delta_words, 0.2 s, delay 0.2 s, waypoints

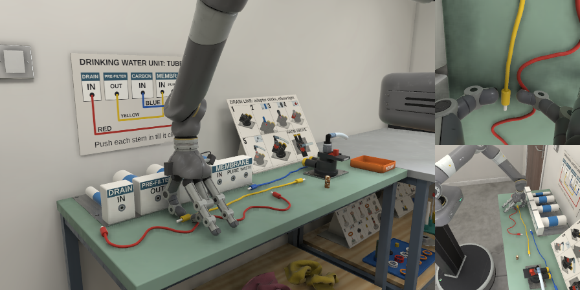R -76 351 778, 1 100 -8, 73 -6 -68, 27, tips 0 -26 158, 30 124 158, 0 24 160, -30 123 158. Camera 356, 0 21 98, 100 1 0

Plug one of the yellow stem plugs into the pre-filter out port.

R down 4t500500500i500501499m500500500r500501499
